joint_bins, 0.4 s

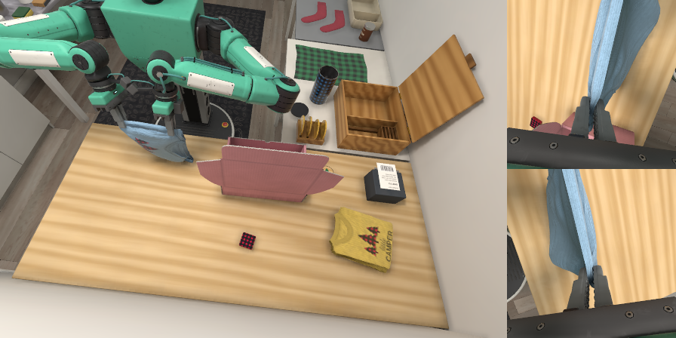R joints 107 26 -84 114 -91 85 1, 533 -3 228, 33 17 -93, 94 -5 32, 7. L joints 96 42 -71 120 86 -103 -14, 538 160 227, 33 -1 -94, -94 0 -33, 7. Torso joints 514. Base. Camera 984 436 888, -46 1 -89, -11 99 7

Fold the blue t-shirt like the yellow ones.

138 122 133 124 126 133 131 18 149 134 121 128 133 133 123 18 128 128 128 128
